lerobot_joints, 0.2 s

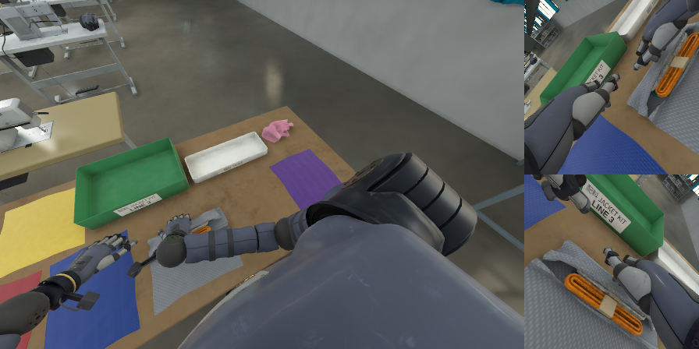R joints 15 -2 -60 95 -22 -88 65, 417 71 41, 0 0 -100, 99 -12 0, 0, tips 65 96 79, 23 80 105, 5 84 111, -13 78 106, -31 69 91. L joints 36 68 -69 111 53 -28 10, 458 245 87, 7 -5 -100, -76 64 -9, 0, tips 64 -96 80, 23 -80 104, 5 -84 111, -13 -78 106, -32 -68 91. Torso joints 800. Base. Head -40 56. Camera 105 -45 700, 43 -36 -83, -64 -77 0
{"right_j1.pos": 14.6, "right_j2.pos": -1.5, "right_j3.pos": -59.7, "right_j4.pos": 94.7, "right_j5.pos": -22.0, "right_j6.pos": -88.2, "right_j7.pos": 65.1, "right_grip.pos": 0, "right_thumb_x.pos": 64.6, "right_thumb_y.pos": 95.6, "right_thumb_z.pos": 79.4, "right_index_x.pos": 23.1, "right_index_y.pos": 80.5, "right_index_z.pos": 104.7, "right_middle_x.pos": 4.7, "right_middle_y.pos": 84.0, "right_middle_z.pos": 110.9, "right_ring_x.pos": -13.4, "right_ring_y.pos": 78.3, "right_ring_z.pos": 106.2, "right_little_x.pos": -31.4, "right_little_y.pos": 68.6, "right_little_z.pos": 90.8, "left_j1.pos": 35.7, "left_j2.pos": 67.8, "left_j3.pos": -68.8, "left_j4.pos": 111.0, "left_j5.pos": 53.2, "left_j6.pos": -28.0, "left_j7.pos": 9.9, "left_grip.pos": 0, "left_thumb_x.pos": 64.4, "left_thumb_y.pos": -95.6, "left_thumb_z.pos": 80.0, "left_index_x.pos": 23.4, "left_index_y.pos": -80.5, "left_index_z.pos": 104.5, "left_middle_x.pos": 4.8, "left_middle_y.pos": -84.2, "left_middle_z.pos": 111.0, "left_ring_x.pos": -13.3, "left_ring_y.pos": -78.3, "left_ring_z.pos": 106.0, "left_little_x.pos": -31.5, "left_little_y.pos": -68.3, "left_little_z.pos": 91.4, "t1.pos": 800.3, "forward.pos": 0.0, "left.pos": 0.0, "turn_left.pos": 0.0, "pan.pos": -39.8, "tilt.pos": 55.9}

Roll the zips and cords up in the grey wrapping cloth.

{"right_j1.pos": 14.3, "right_j2.pos": -1.7, "right_j3.pos": -59.9, "right_j4.pos": 95.7, "right_j5.pos": -22.3, "right_j6.pos": -89.3, "right_j7.pos": 64.8, "right_grip.pos": 0, "right_thumb_x.pos": 63.9, "right_thumb_y.pos": 95.4, "right_thumb_z.pos": 79.4, "right_index_x.pos": 23.4, "right_index_y.pos": 80.3, "right_index_z.pos": 104.4, "right_middle_x.pos": 4.7, "right_middle_y.pos": 84.2, "right_middle_z.pos": 110.8, "right_ring_x.pos": -13.5, "right_ring_y.pos": 79.0, "right_ring_z.pos": 106.8, "right_little_x.pos": -31.4, "right_little_y.pos": 69.0, "right_little_z.pos": 91.5, "left_j1.pos": 35.7, "left_j2.pos": 67.8, "left_j3.pos": -68.8, "left_j4.pos": 111.0, "left_j5.pos": 53.2, "left_j6.pos": -28.0, "left_j7.pos": 9.9, "left_grip.pos": 0, "left_thumb_x.pos": 63.7, "left_thumb_y.pos": -96.1, "left_thumb_z.pos": 79.6, "left_index_x.pos": 23.4, "left_index_y.pos": -80.4, "left_index_z.pos": 104.5, "left_middle_x.pos": 5.0, "left_middle_y.pos": -83.7, "left_middle_z.pos": 111.3, "left_ring_x.pos": -13.6, "left_ring_y.pos": -78.0, "left_ring_z.pos": 106.0, "left_little_x.pos": -31.7, "left_little_y.pos": -68.7, "left_little_z.pos": 91.3, "t1.pos": 800.3, "forward.pos": 0.0, "left.pos": 0.0, "turn_left.pos": 0.0, "pan.pos": -39.8, "tilt.pos": 55.9}
